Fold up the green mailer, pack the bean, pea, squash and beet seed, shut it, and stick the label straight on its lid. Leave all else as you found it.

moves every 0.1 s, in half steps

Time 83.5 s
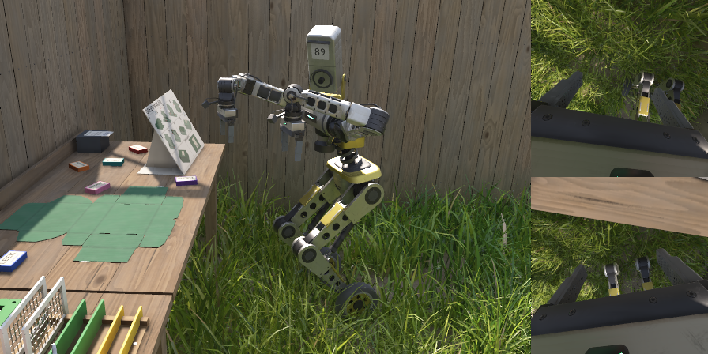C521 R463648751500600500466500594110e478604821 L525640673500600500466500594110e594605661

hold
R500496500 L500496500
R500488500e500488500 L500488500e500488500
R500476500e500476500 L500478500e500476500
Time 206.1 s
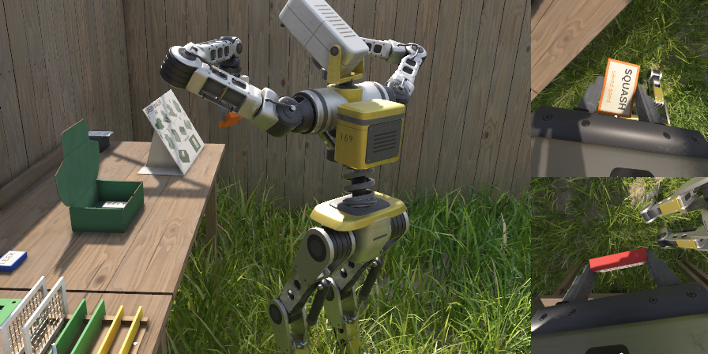C521 R563599697500600500522500403078e633558711 L476599630500600500579500561048e448549567

B449498547
B455498541
B463499535
R501500502 B471499528
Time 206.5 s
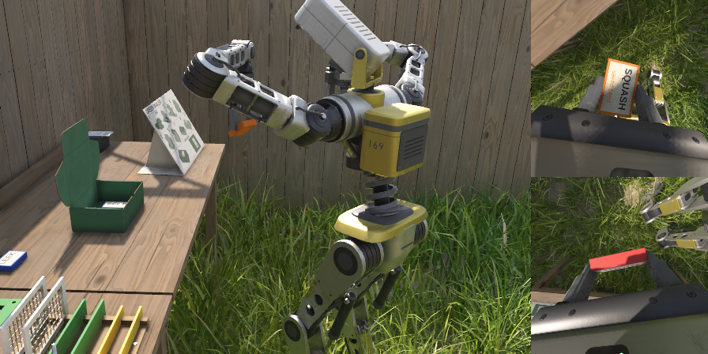C521 R564598682500600500534500406078e632558703 L486598604500600500571500570048e467549537

L497500504 B479500520
B487500512
R501500502 L499500503 B496500505
B505500507
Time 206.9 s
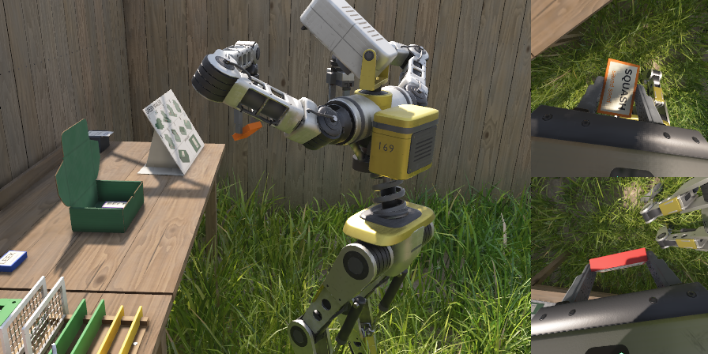C521 R565598678500600500537500407078e632558701 L488598598500600500569500572048e473549528

B516500516
B527501529
B536501540
R496502502 L498502501 B545502549
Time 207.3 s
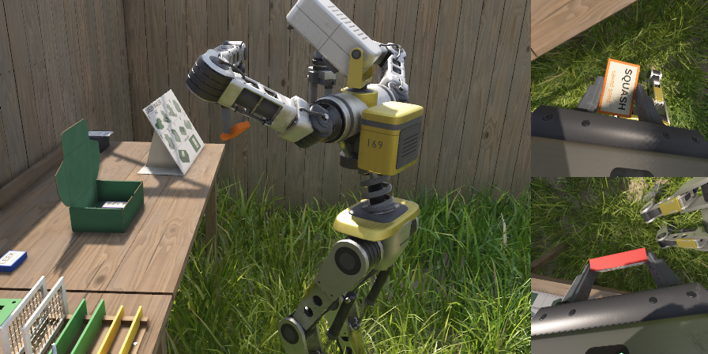C521 R550598683500600500544500410078e615558711 L480598598500600500563500578048e470549527

B552503557
R496500499 B559504565
R496500499 L497500499 B563504570
B566504573
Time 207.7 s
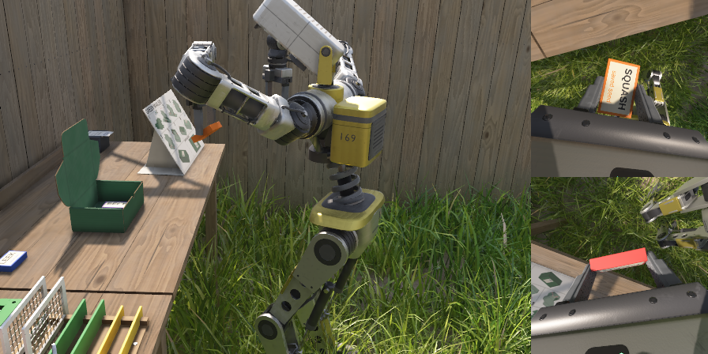C521 R506599691500600500562500422078e570558731 L457598593500600500545500589048e464549522

L500500498 B567505574
B567505574
B565504571
B561504567
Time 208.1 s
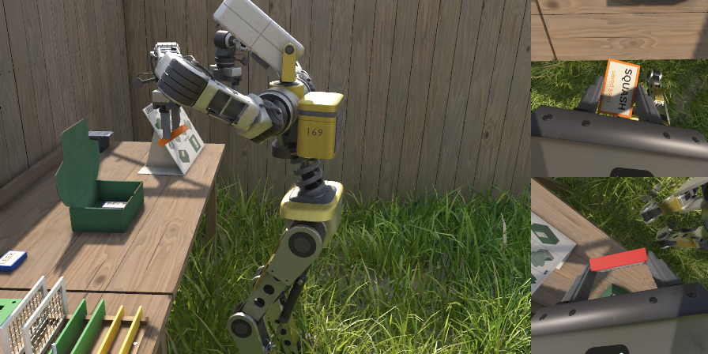C521 R467599690500600500576500436078e515558742 L437599584500600500527500596048e458549515

B556503562
B549503554
B541502545
B532501535
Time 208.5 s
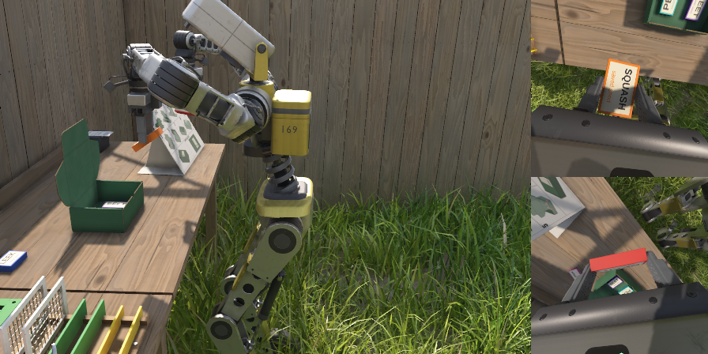C521 R431599682500600500587500450078e473558743 L421599573500600500509500600048e454549509

L502498502 B522500525
B511500513
R504498501
hold
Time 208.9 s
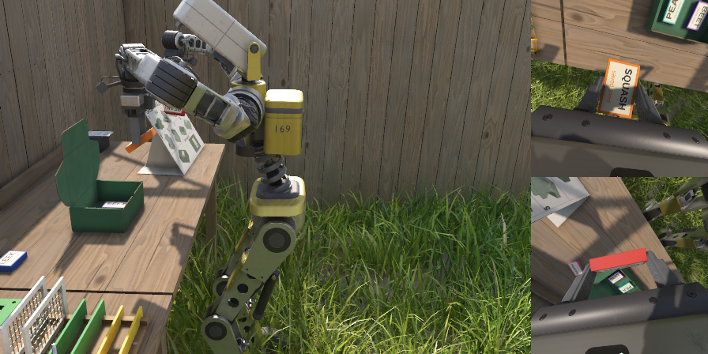C521 R425598680500600500588500453078e461558741 L419598571500600500505500600048e453549507

hold
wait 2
L500500500
hold
hold
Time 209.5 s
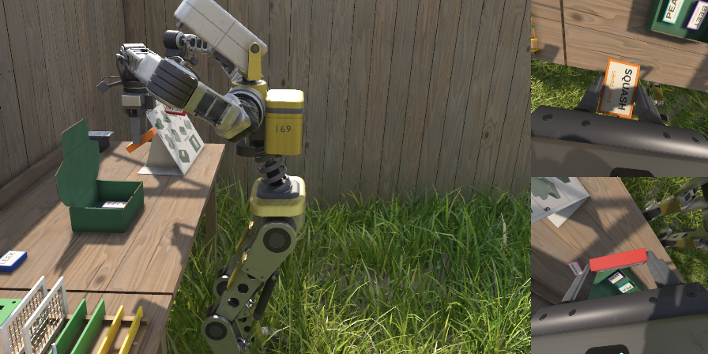C521 R425598680500600500588500453078e461558741 L419598571500600500505500600048e453549507

L479524519500500508500
L456552543501500519500
L440568557500498525500
L435574562501498527500
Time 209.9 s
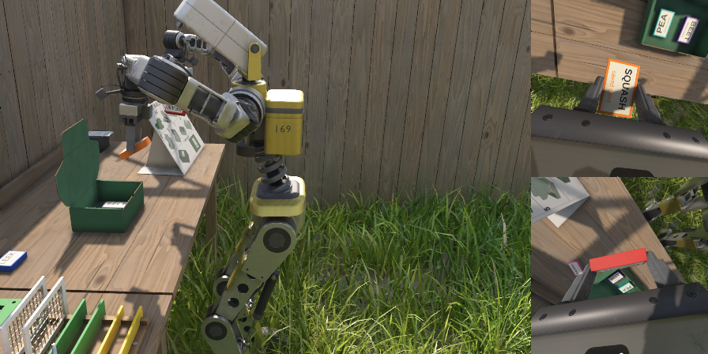C521 R425598680500600500588500453078e461558741 L411608578489599500505501600048e446548513

L432578566503500530500e438492557
L430580565502500532500e435496564
L430578565502498532500e433502572
L432576566503498530500
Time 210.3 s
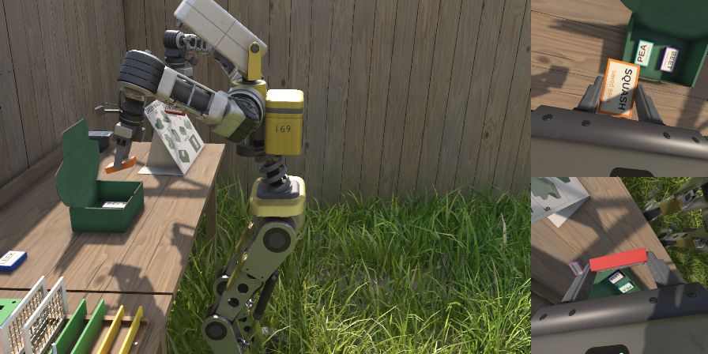C521 R425598680500600500588500453078e461558741 L396625592468595500504501600048e432547527

L432576566503500530500
L432578566503500530500
L435580562501498529500
L443582556502498525500
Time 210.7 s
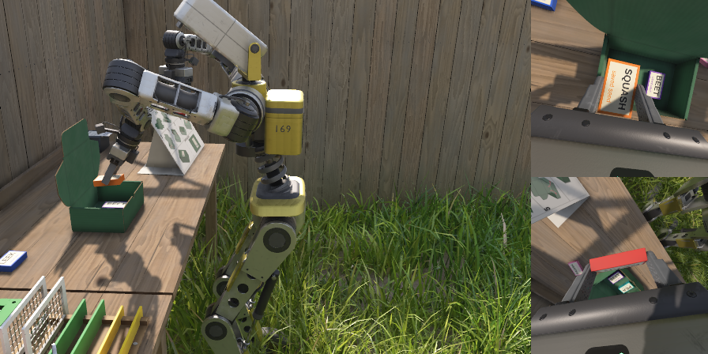C521 R425598680500600500588500453078e461558741 L382642606449586501503501600048e418556545

L462586538501500519500e460586544
L479590517501500511500e472592522
L490586506e483592502
L498578501e491582504
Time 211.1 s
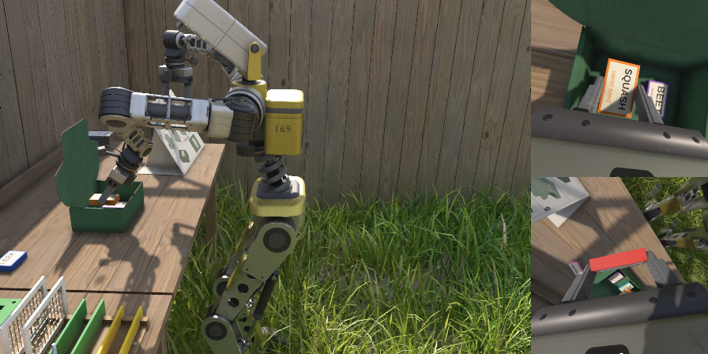C521 R425598680500600500588500453078e461558741 L376661611442582501503500600048e411575551

L500560500
L500542500
L500520500
L500508498500500500515
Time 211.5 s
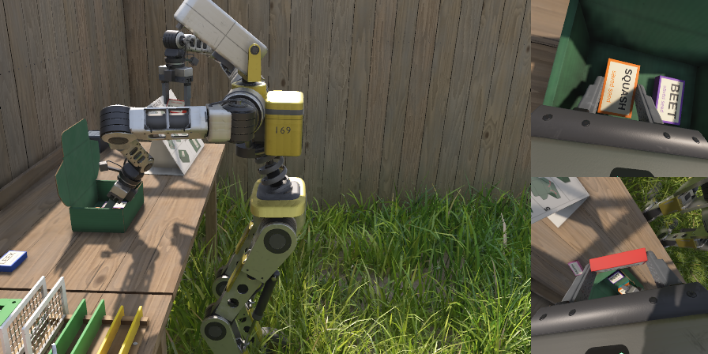C521 R425598680500600500588500453078e461559741 L376671611442581502502500600048e410583552

hold
hold
hold
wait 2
L500466500
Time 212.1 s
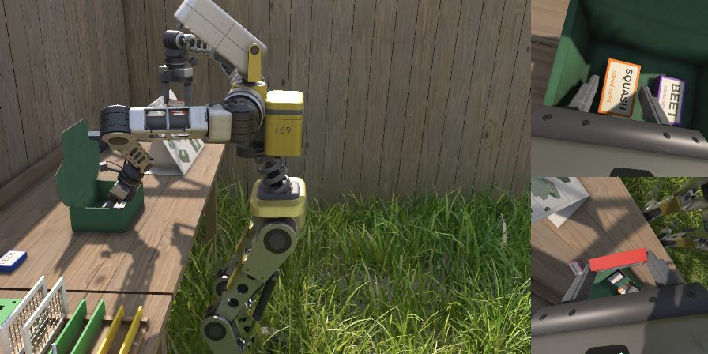C521 R425598680500600500588500453078e461559741 L376671611442581502502500600063e410583552

L500430500e505450489
L503412495499502498500e510432476
R497504497 L507412479498508493494e519432457
R475526475491494504500 L517430447496520483500e536436422
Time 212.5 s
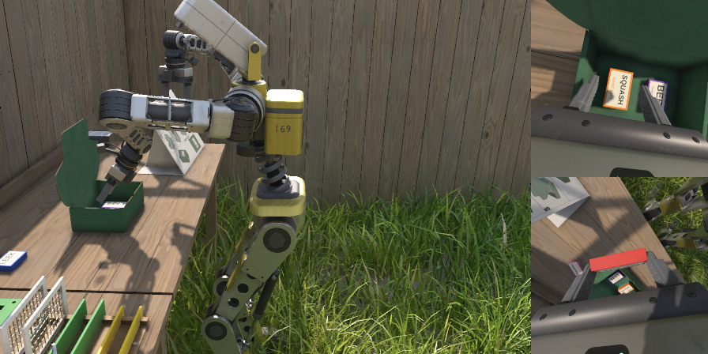C521 R425599681500600500588500453078e461558741 L377656610443582502504500600063e413571546

R452548453484486506500 L528450418495530472494e554446398
R435564437477482509500 L536466404492536465500e566476384
R427572428475480510500 L537470402490540465495e570492392
R424574425473478510500 L537472402490540467500
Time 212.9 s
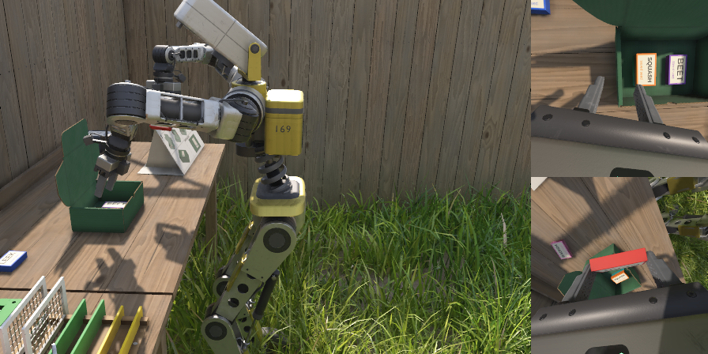C521 R414610670496599487593499463078e452563738 L383645593462592509527502596048e426564523

R424576425473478510500 L537474402487538468495e561512429
R426576426471480509500 L536476404485538469500e553516443
R426574426471480509500 L534478405483536469497
R425574428471480507500 L531478415484532473500
